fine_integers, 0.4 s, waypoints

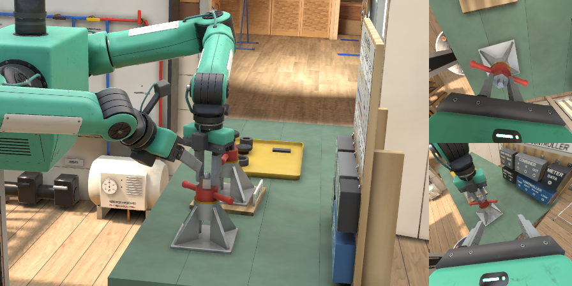R 446 -309 1134, 47 67 -58, 82 -57 0, 78. L 484 -86 1024, 1 1 -100, 88 -48 0, 32. Camera 616 -1631 1559, -7 96 -28, 100 9 3
44551,-30948,113445,-21868,-11401,-11286,7811,48402,-8583,102357,-26935,-16039,-182,3152

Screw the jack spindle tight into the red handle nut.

44564,-30936,113439,-21871,-11409,-11281,7811,48385,-8588,102064,-29226,-11401,-176,1952
